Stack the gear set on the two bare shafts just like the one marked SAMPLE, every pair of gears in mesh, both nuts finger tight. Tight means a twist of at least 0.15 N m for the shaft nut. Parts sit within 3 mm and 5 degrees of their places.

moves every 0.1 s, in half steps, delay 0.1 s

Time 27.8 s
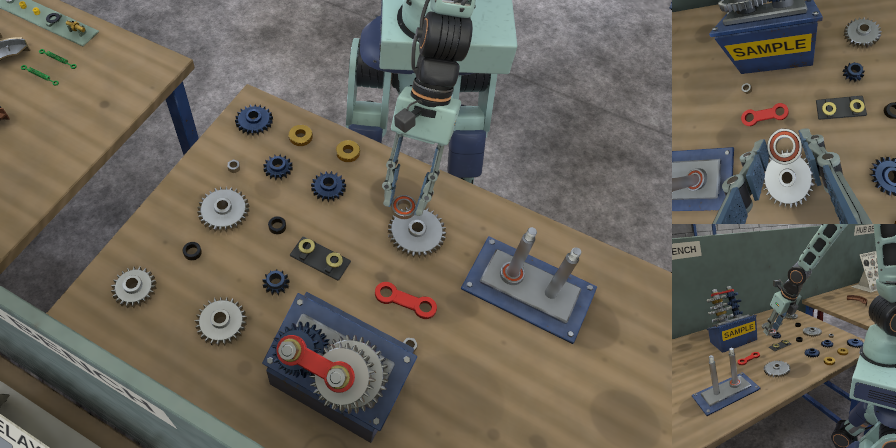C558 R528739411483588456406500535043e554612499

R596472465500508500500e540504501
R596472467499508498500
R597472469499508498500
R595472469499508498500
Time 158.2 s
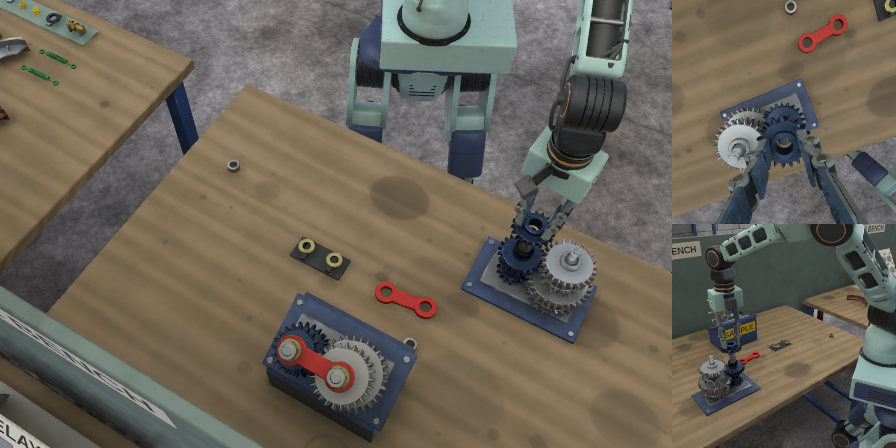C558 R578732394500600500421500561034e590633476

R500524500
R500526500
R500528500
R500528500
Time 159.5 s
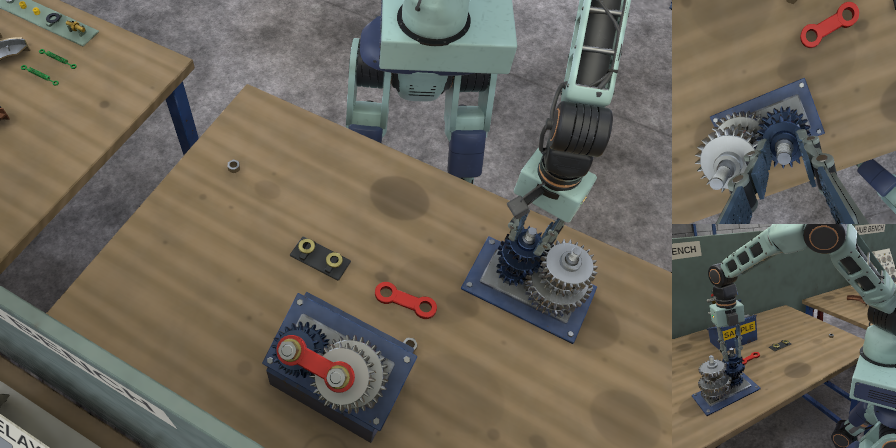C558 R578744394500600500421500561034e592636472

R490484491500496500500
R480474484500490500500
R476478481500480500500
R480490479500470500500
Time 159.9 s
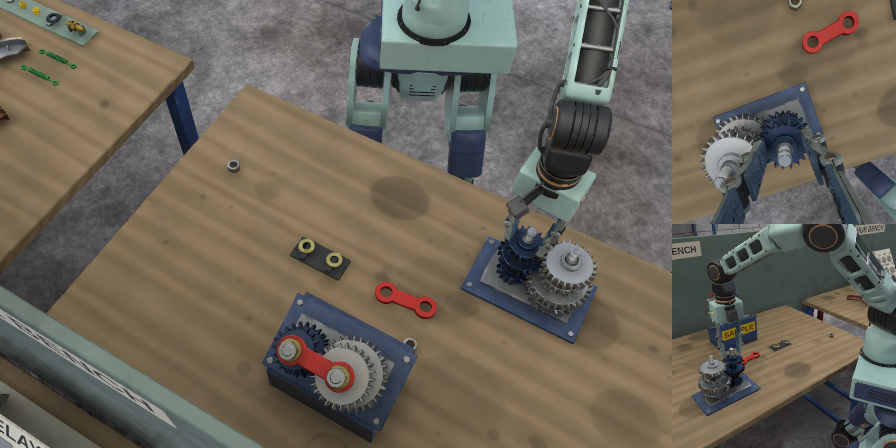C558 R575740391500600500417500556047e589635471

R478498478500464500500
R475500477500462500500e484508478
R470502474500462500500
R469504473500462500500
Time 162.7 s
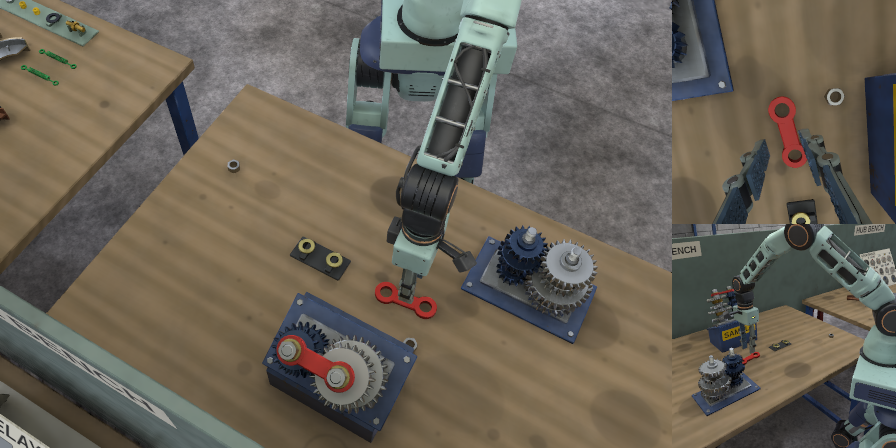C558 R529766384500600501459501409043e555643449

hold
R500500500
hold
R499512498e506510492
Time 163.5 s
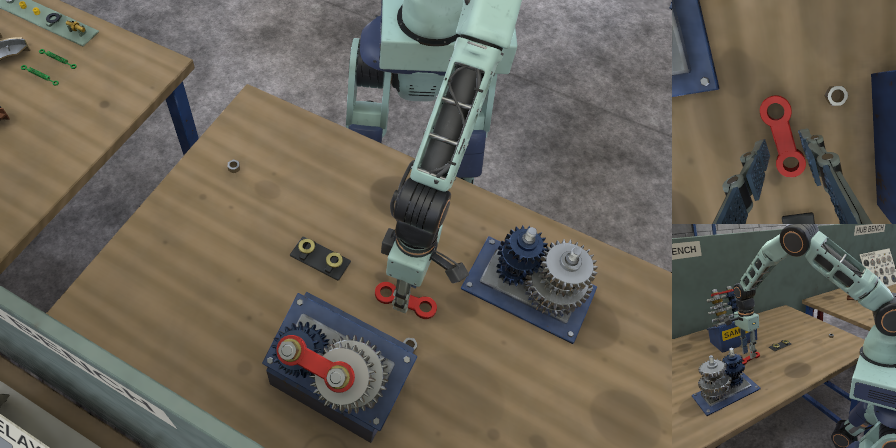C558 R528775383500600500459500409043e554648445

R500520500
R500508500
R500502500
hold
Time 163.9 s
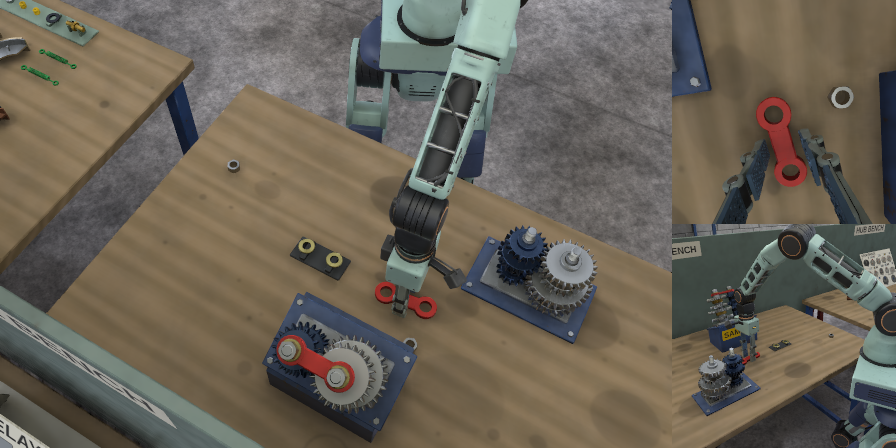C558 R528778383500600500459500409043e554649444

R500500500500500500472
hold
hold
hold
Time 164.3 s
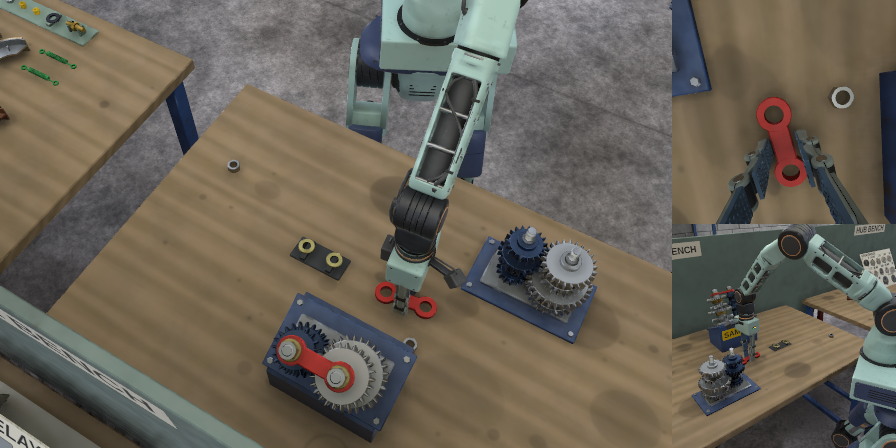C558 R528778383500600500459500409026e554649444

hold
hold
hold
hold
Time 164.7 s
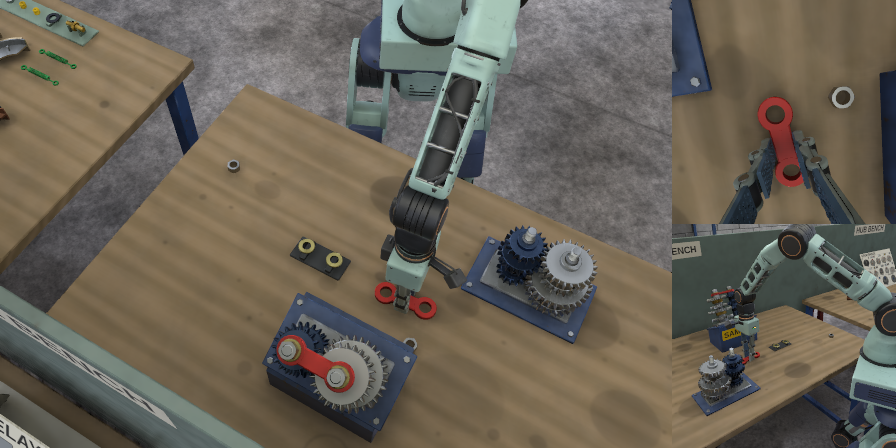C558 R528778383500600500459500409025e554649444

R504472501
R511440501
R527416503
R544406506502502499500e533454541
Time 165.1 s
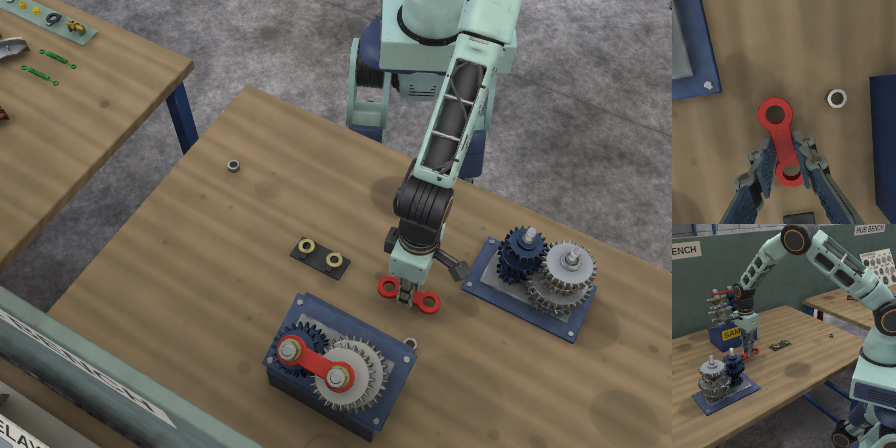C558 R531767383500600499459499409025e556643449

R561408506502506499500
R573416509502506499500
R573424511502506499500
R575424508500506500500
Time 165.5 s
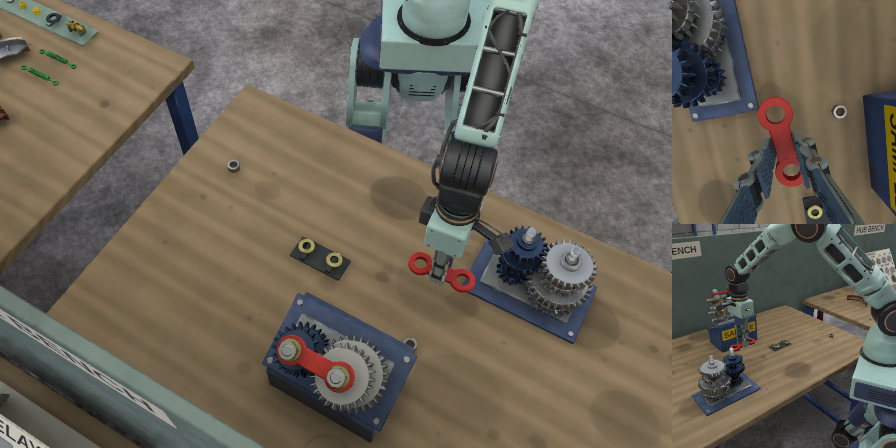C558 R546748385500600500455500411025e564634459

R579424509500508500500
R584426509502508499500
R588436510502506499500
R590446509502504499500e533490529
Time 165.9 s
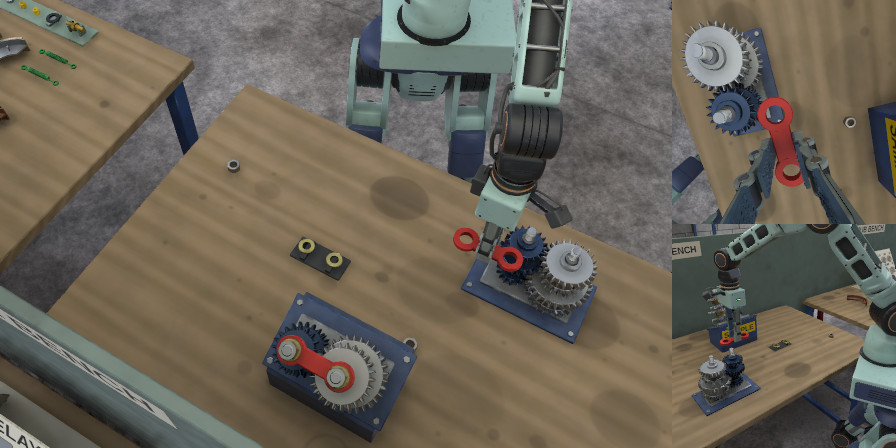C558 R564733387500600500450500413025e570628468

R591470511502504499500
R590490509
R575508508500502500500
R557510506
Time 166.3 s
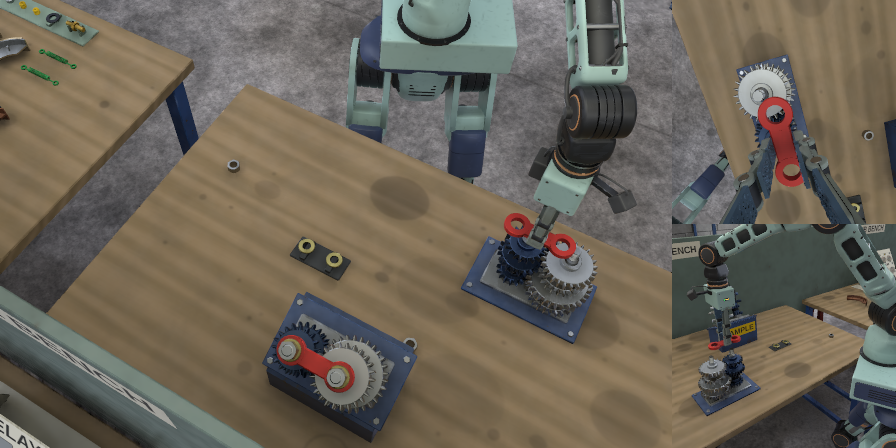C558 R582730389499600500448500414025e577629471

R531508504
hold
hold
hold
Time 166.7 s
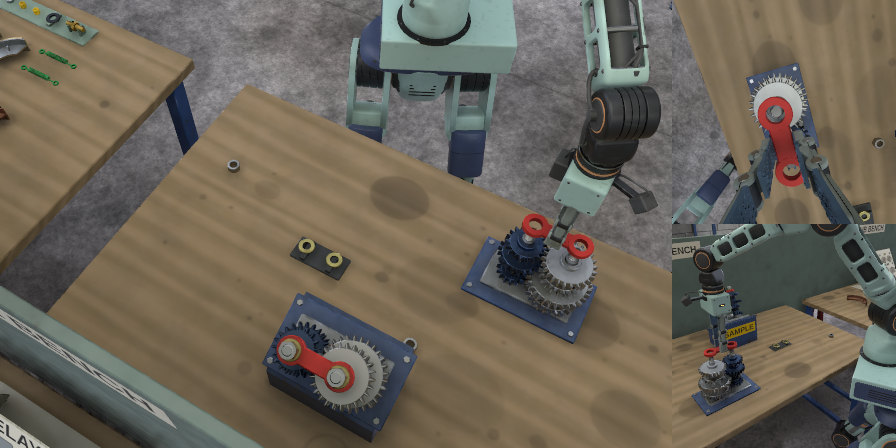C558 R586731389500600500448500414025e578629471

R500510500
R500522500
R500528500
R500526500
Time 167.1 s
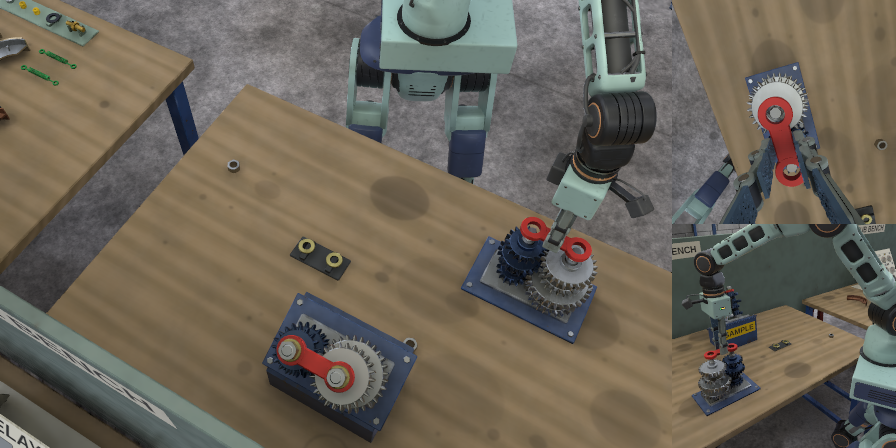C558 R586735389500600500448500414025e579630470

R500526500
R501526502
R501520502
R500512500
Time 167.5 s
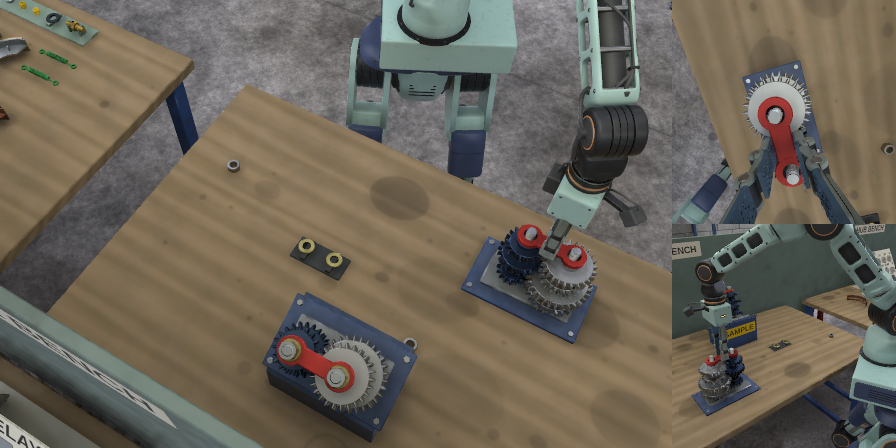C558 R586740389500600500448500414025e579631469

R500506500
hold
hold
R500502500500500500515
R496498501500500500513
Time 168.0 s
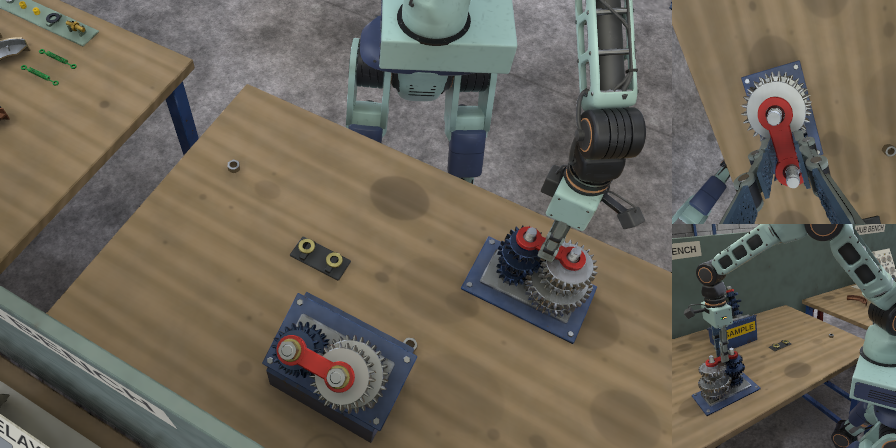C558 R586741389500600500448500414025e579632468

R486484509500502500500
R475468519500508500500
R466472529500520500500
R457484534500532500500e490478531
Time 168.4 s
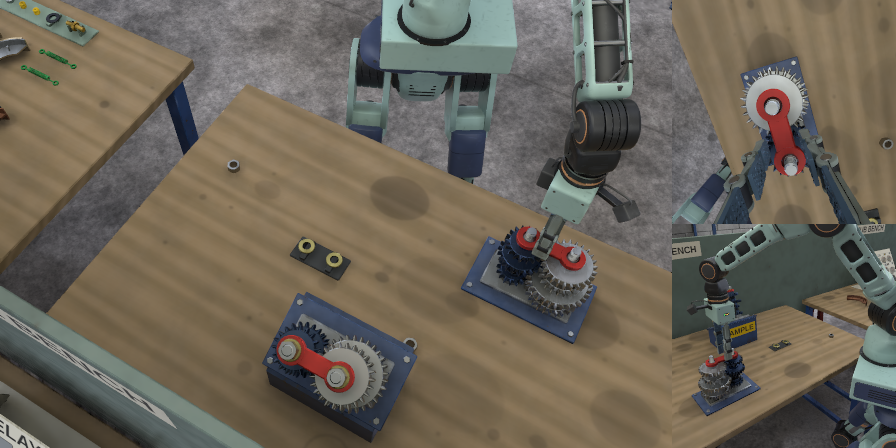C558 R583738391500600499446499416041e578629471

R444494540502538499500e488478532
R435502544502536499506
R421512536500536500500
R412520526501538502500
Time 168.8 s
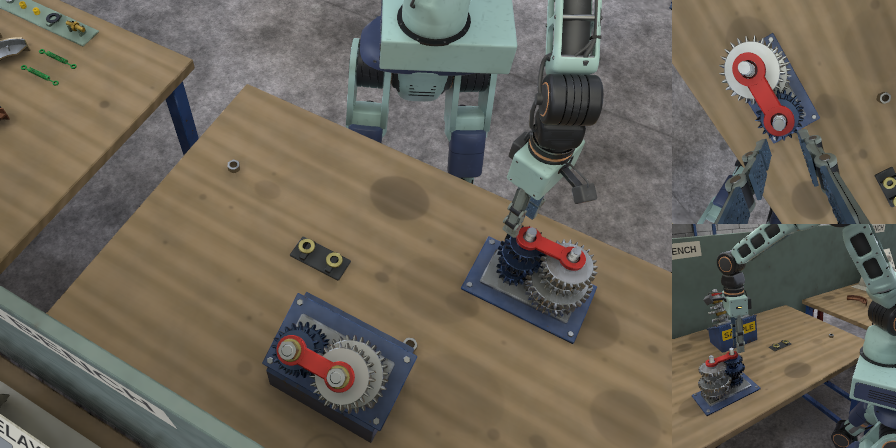C558 R572736400501600499427500432040e574624478

R423520516503536501500
R441518508502536499500
R444522504500536500500
R444522503501536502500
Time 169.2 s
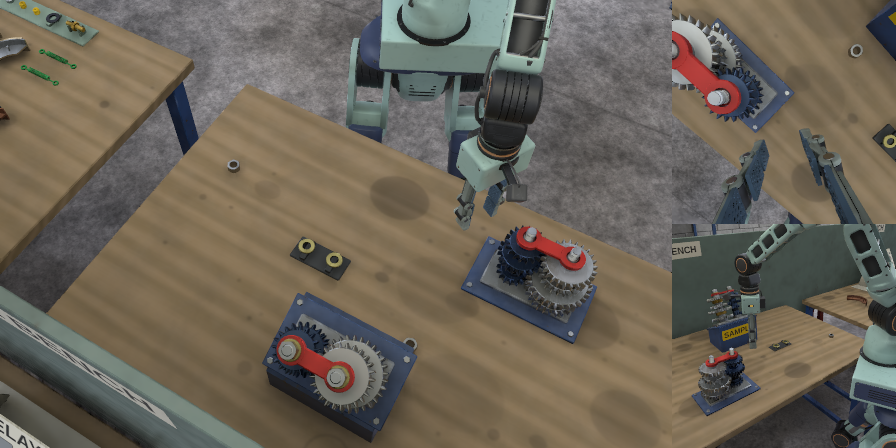C558 R554741404501600500409500459044e569623476

R441524501501536502500e502514474
R437528496500536500500e498518469
R433530496500538500500
R430530494500538500500
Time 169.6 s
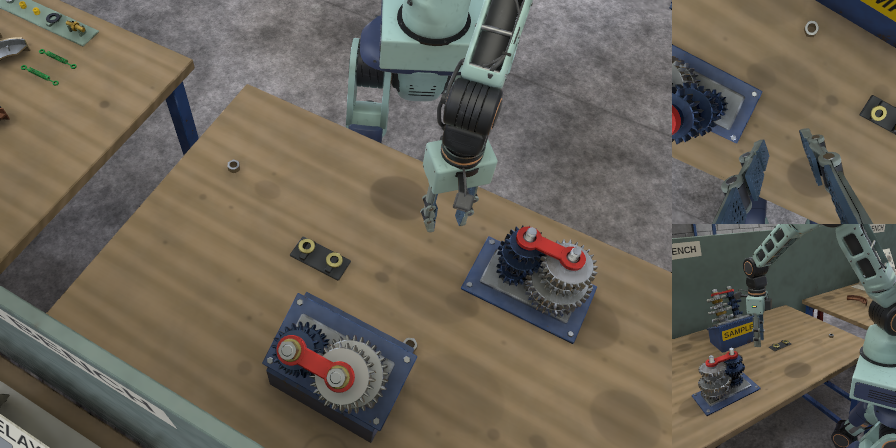C558 R540746404500600500401500486044e568626470

R430532493500536500500
R430534493500536500500
R430534494501536502500
R428532493501536502500
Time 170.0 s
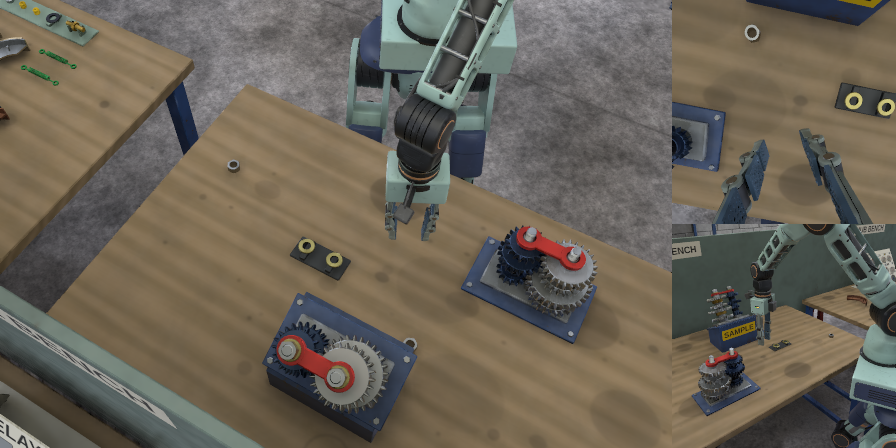C558 R527753403501600500401501510044e565631463

R428530495498536501500
R427530496498536501500e476532462
R428528500500526500500
R431526503500516500500
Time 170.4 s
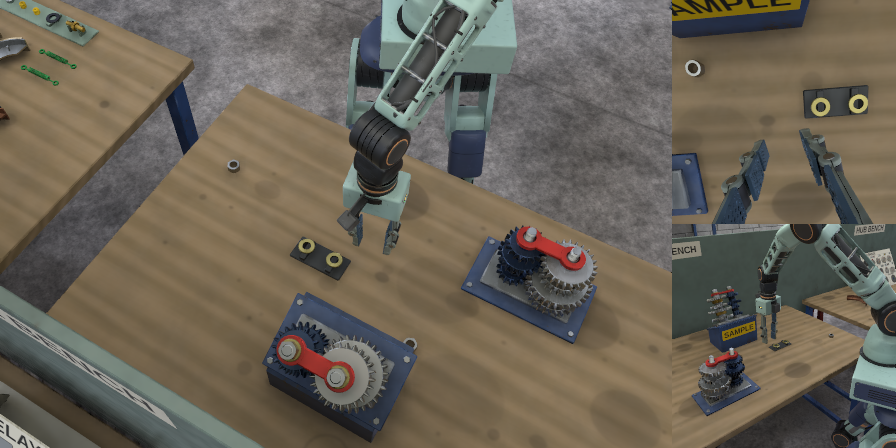C558 R509760402500600500408500539044e558639452

R436520505498508501500
R449514505
R472508503
hold
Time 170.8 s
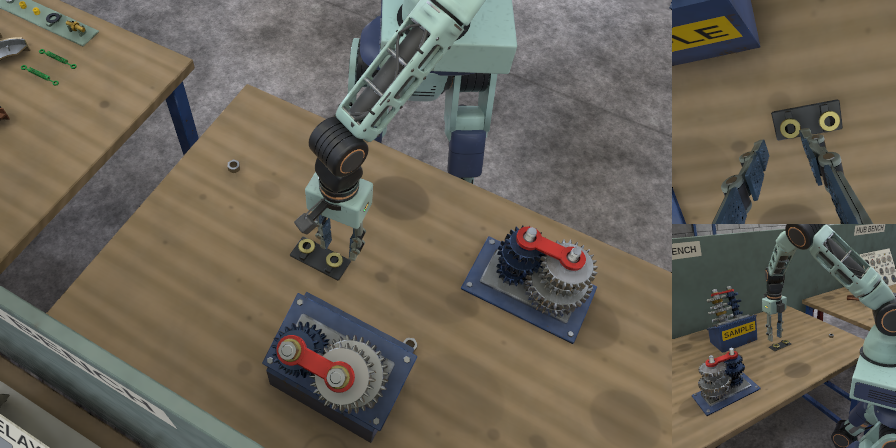C558 R497764403501600500410500544044e551642449

hold
hold
R498524501
R496544501
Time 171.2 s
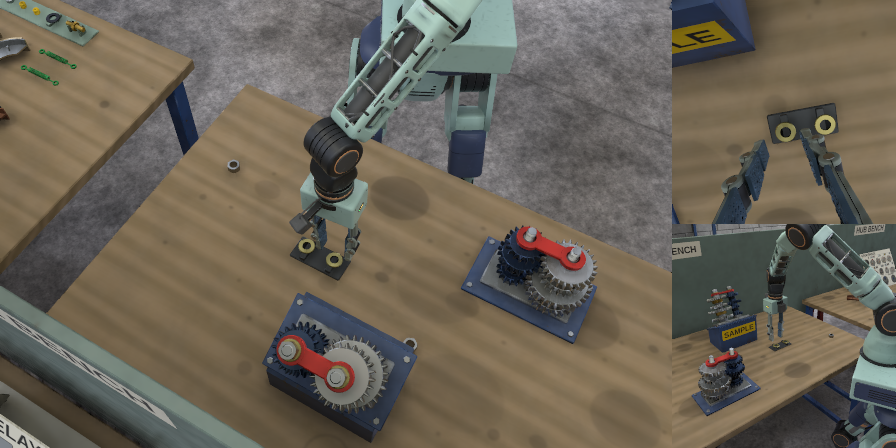C558 R496764403500600500410500544044e551642449

R498548501
R500538500
R500524500
R500514500
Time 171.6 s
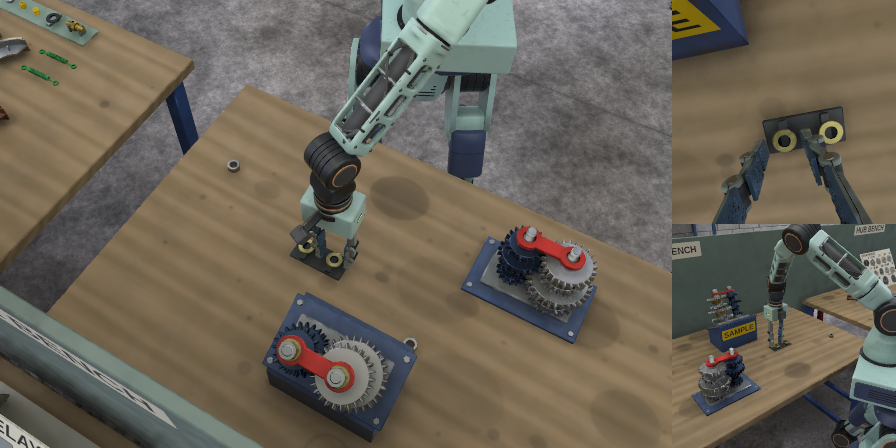C558 R496774403500600500410500544044e548647445

hold
hold
hold
R500500500500500500476
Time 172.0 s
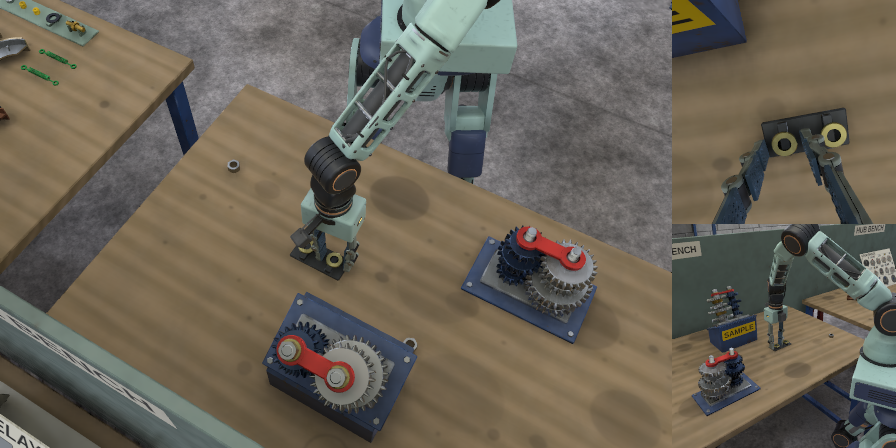C558 R496776403500600500410500544044e548648445

hold
hold
hold
hold
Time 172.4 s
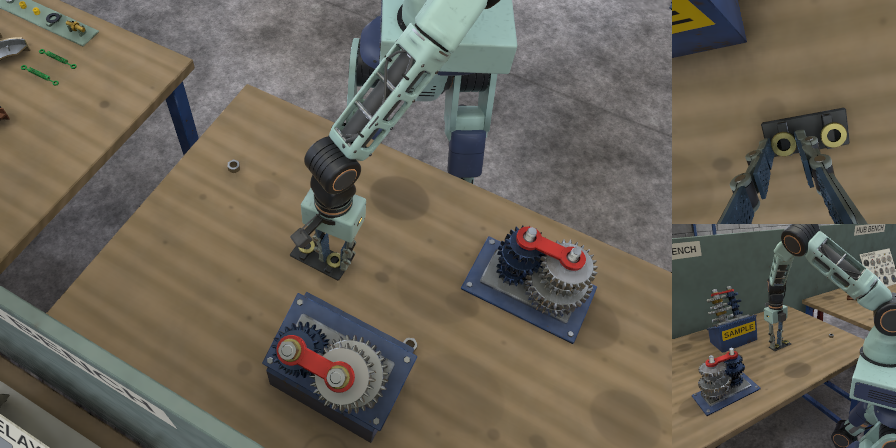C558 R496776403500600500410500544031e548648445

hold
hold
hold
R511476496e520490508
R529450492
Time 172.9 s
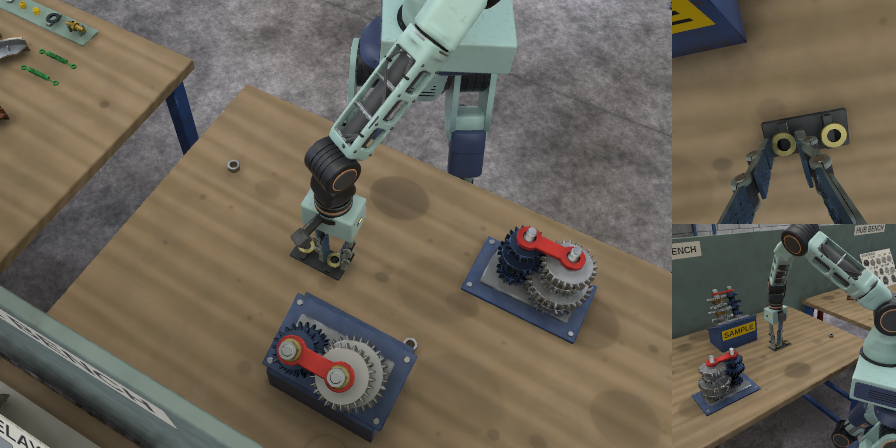C558 R496776403500600500410500544030e548648445

R556438485500502500500
R575442478
R584444475503502501500
R586446474502502499500
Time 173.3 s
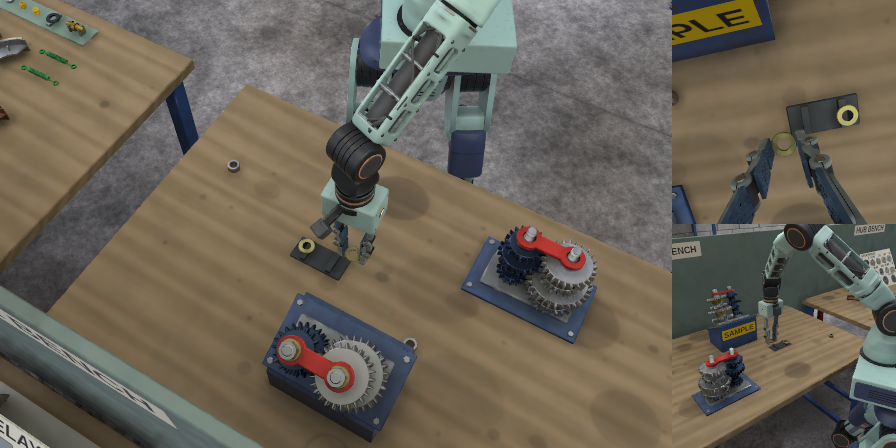C558 R509762399500600499411500545030e560640452

R588446474502504499500e553482530
R589446476e553486530
R589446476500502500500e546486529
R587448476499502498500e540488529
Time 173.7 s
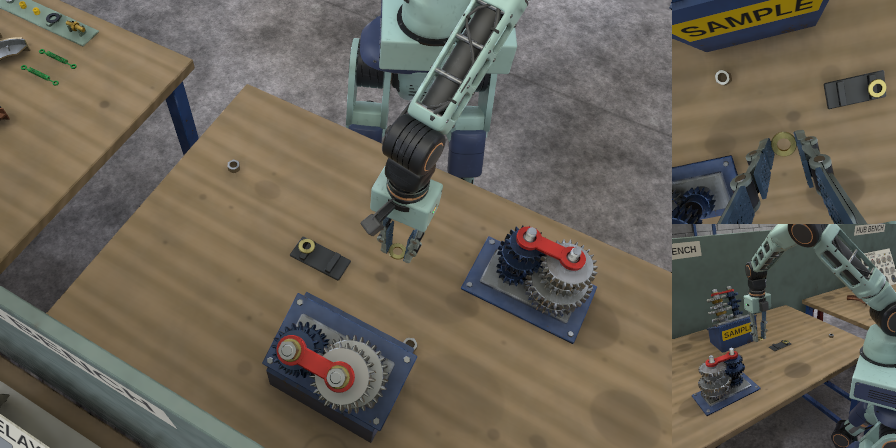C558 R529750394499600500412499547030e571636459

R591448477499504498500
R591450477
R590454479502502499500
R593458482502502499500
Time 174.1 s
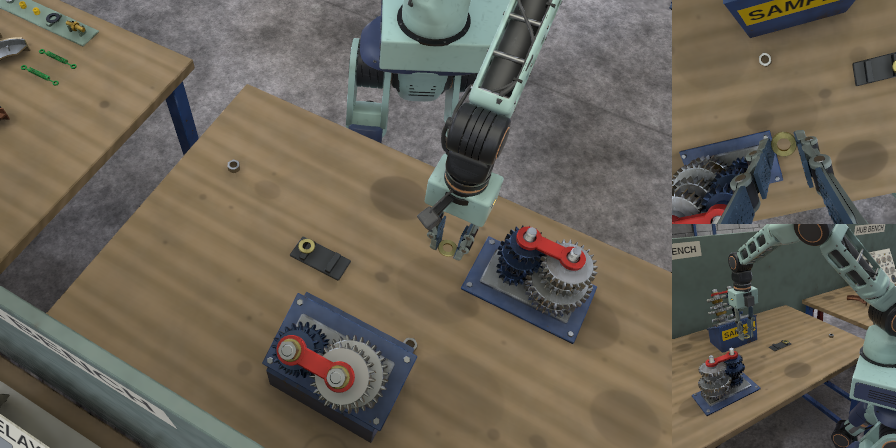C558 R549739389500600500413500549030e579634465

R597462487
R601468493499502498500e536504519
R602478496
R604488500500502500500
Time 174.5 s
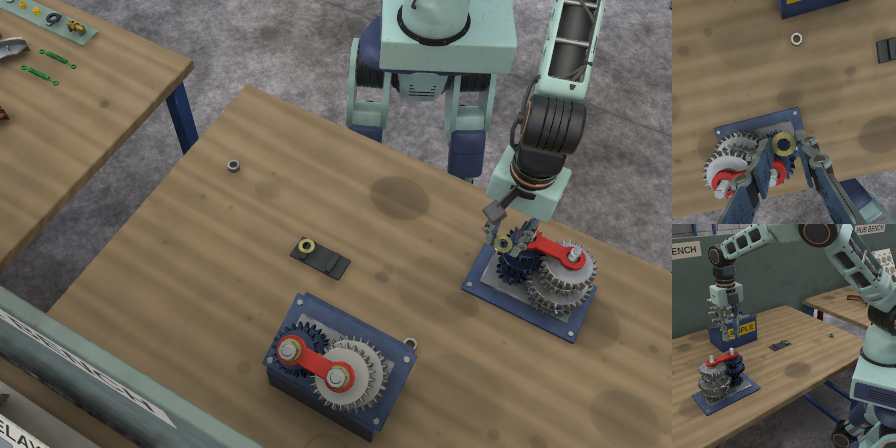C558 R567731386500600500414500550030e585635468

R597498498
R583506495500502500500
R565510492
R553510494
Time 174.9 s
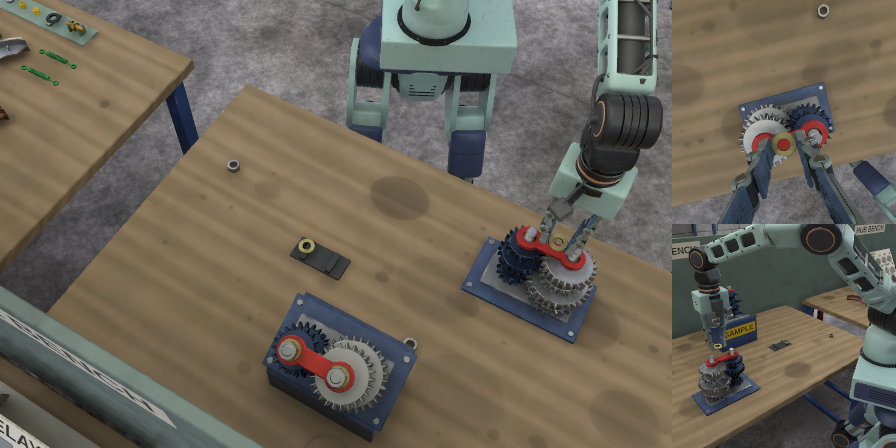C558 R588730385499600500414499552030e592638471

R530506496
hold
hold
hold
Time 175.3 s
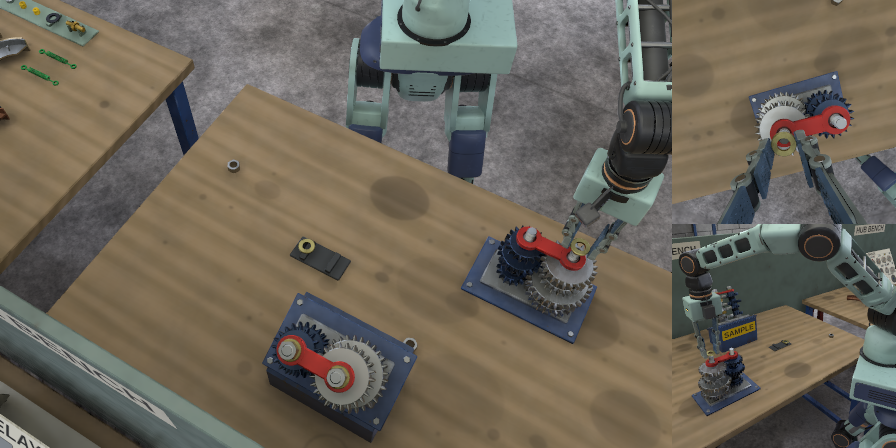C558 R595732384499600500414500552030e594640470

R502500499
R500504500
R500508500
R500510500
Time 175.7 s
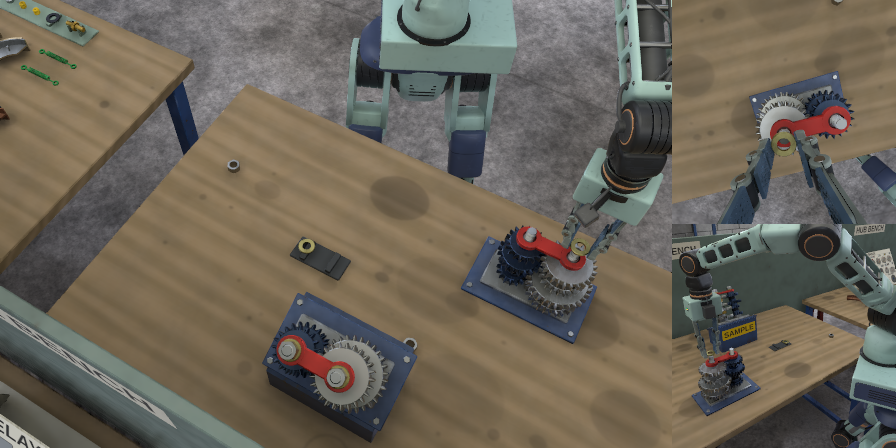C558 R595732384500600500414500552030e594640470

R500510500
R500510500
R500510500e508506497
R500510500e508506497
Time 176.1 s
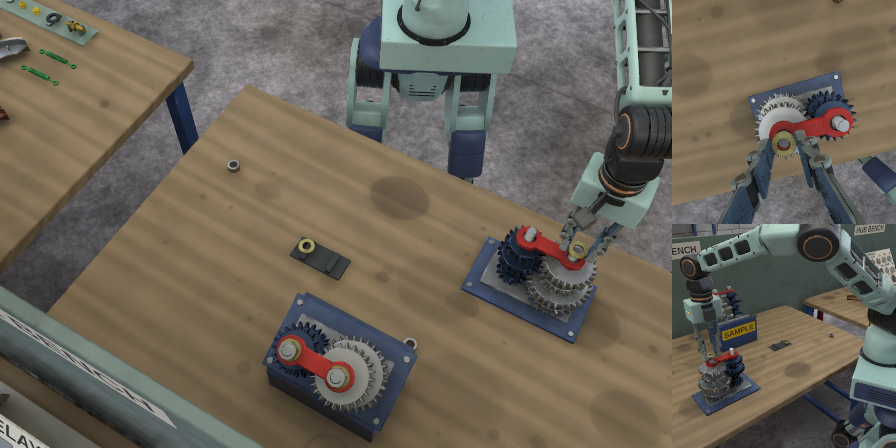C558 R595734384500600500414500552030e595640469

R500510500e503504497
R500510500e501504497
R500510500e501504497
R500510500e501504497
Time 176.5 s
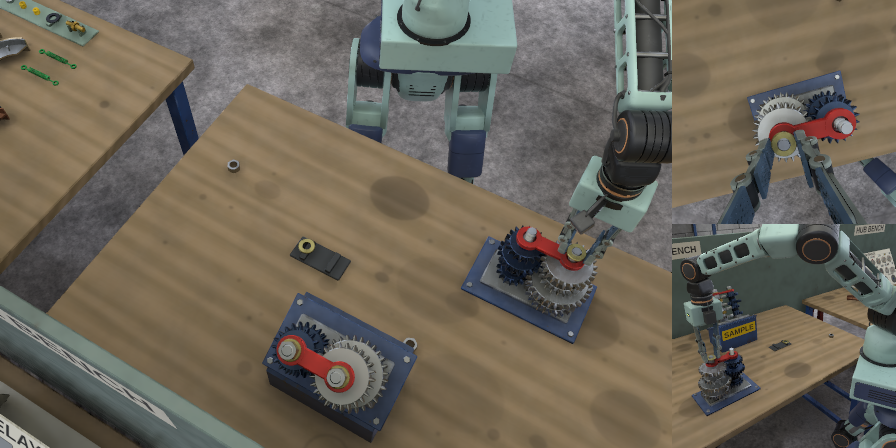C558 R595737384500600500414500552030e596642469

R500510500e501504497
R500510500e501504497
R500508500e501502497
R500506500e501500497
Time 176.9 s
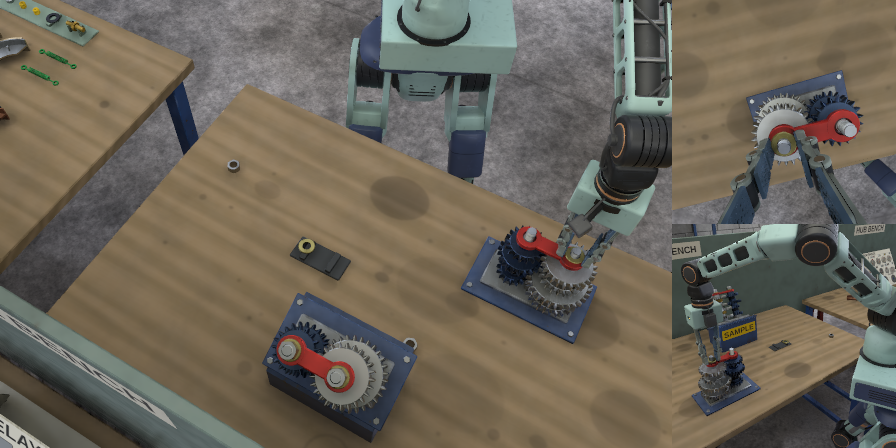C558 R595739384500600500414500552030e596642468

Re499500498
hold
R500500500
hold
hold
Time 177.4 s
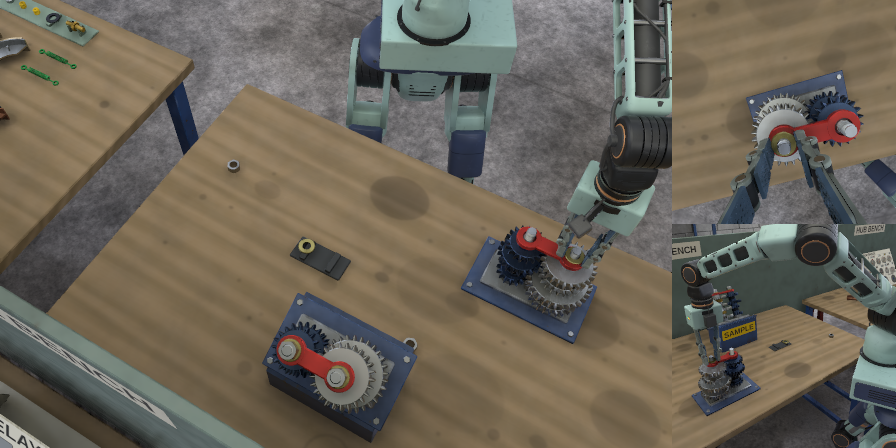C558 R595739384500600500414500552030e596642468

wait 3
R500502500500500500515
R500502500500500500514
hold
hold
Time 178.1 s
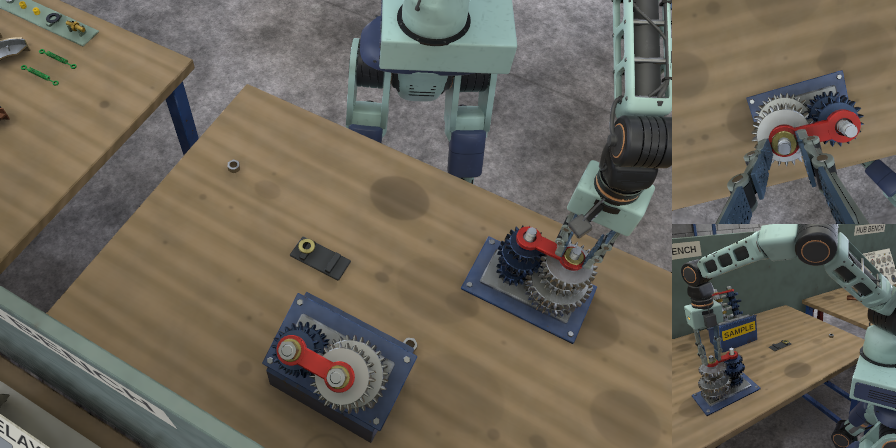C558 R595739384500600500414500552045e596642468

R498496501
R492474501
R479452501
R446460502
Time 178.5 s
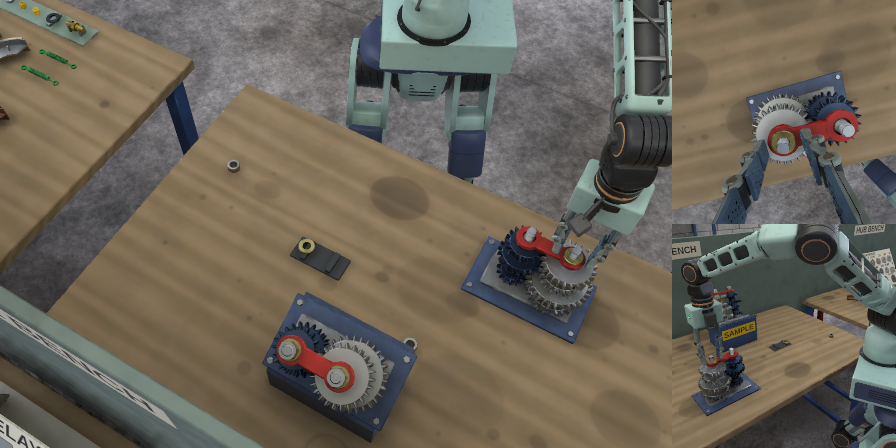C558 R594737384500600500414500552044e595641469

R414486502
R398510504
R396522506e469490485
R396528513e472492486
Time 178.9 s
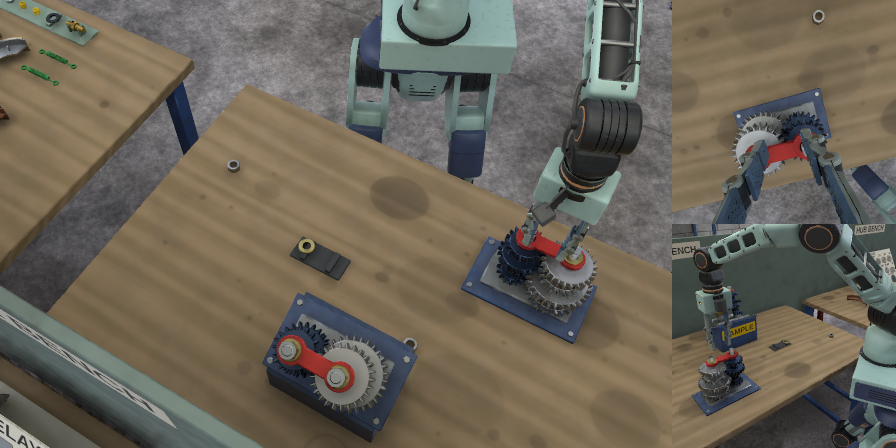C558 R575733385500600500414500552044e587636468

R398530518500500500500e470492487
R402528521
R402528523
R404528527
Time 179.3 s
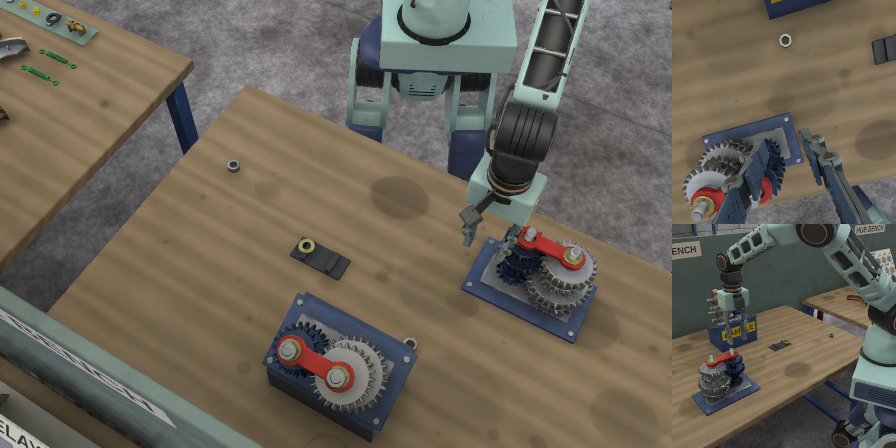C558 R555739389500600500414500552044e581634466

R404528527
R400530528e464502481
R400530530e463504479
R399530533e457504479
